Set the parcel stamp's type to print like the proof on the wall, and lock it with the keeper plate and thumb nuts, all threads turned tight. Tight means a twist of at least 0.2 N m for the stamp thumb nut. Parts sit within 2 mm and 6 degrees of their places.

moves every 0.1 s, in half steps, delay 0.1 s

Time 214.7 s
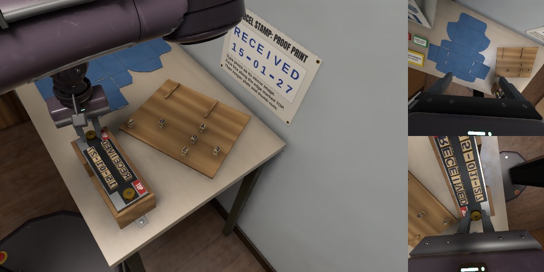C552 R446638352500600500411500454024e501533319 L447562438500600500581500441110e377488406

R498498499500608500500
R500498500500608500500
R498498499501608498500
R498500499501608498500e505520493
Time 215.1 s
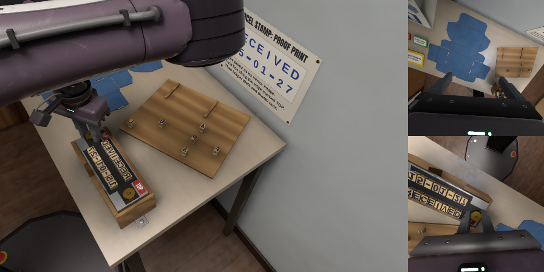C552 R446638352500600500410500544024e502538317 L447562438500600500581500441110e377488406

R498500499500608500500
R499500497500608500500e501502498
R499500497500610500500e499494502
R499500497500608500500
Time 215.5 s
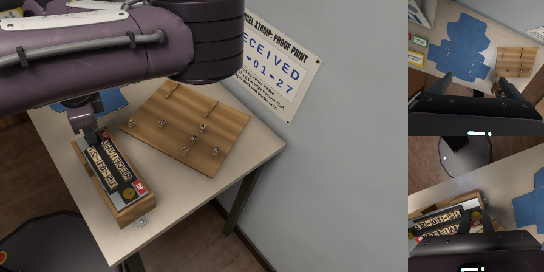C552 R446638352500600500471500596024e503541316 L447562438500600500581500441110e377488406

R499498497500608500500e501502498
R499500497500608500500e498492504
R499500497500608500500
R499500497500608500500e501502498
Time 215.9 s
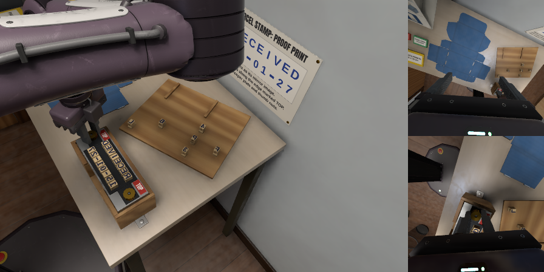C552 R446638352500600500551500586024e503540316 L447562438500600500581500442110e377488406

R499500497500608500500e498492504
R499500497500604500500
R499498497500588500500
R497500497500566500510
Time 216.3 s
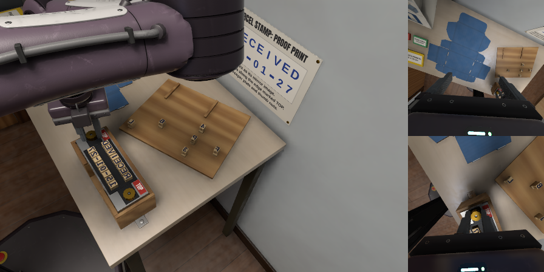C552 R446638352500600500597500522024e503541316 L446563438500600500581500441110e377488406

R499500497501536498508
R499498497500512500500
R499498497500502500500
hold
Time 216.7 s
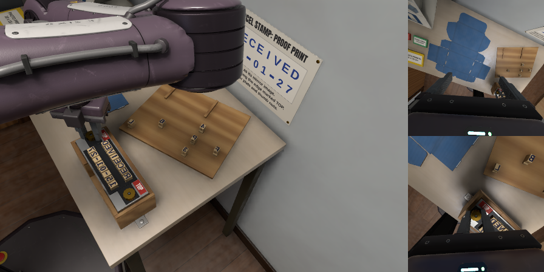C552 R446638352500600500600500491024e503544315 L447562438500600500581500441110e377488406

hold
R498500499500496500500
R498500499500474500500e498492504
R498500499500448500500
